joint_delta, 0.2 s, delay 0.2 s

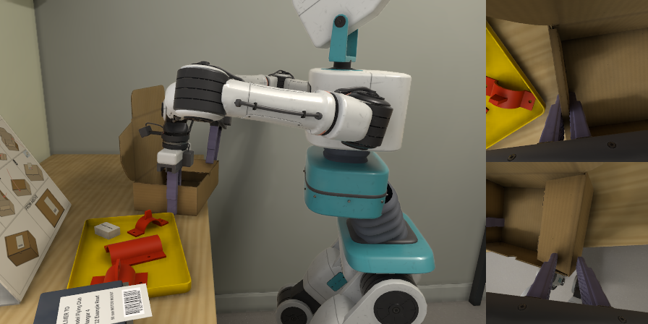R joints 94 58 -90 113 -77 73 -125, 430 -163 879, 5 37 -93, 0 -93 -37, 36. L joints 101 26 -108 96 -84 75 -112, 474 94 816, 5 0 -100, 0 -100 0, 9. Torso joints 270. Base. Camera 181 967 1201, 12 -96 -27, -99 -14 3

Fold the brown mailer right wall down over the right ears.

R550343427477405604637499 L497503499500499496501497 T499 B500500500
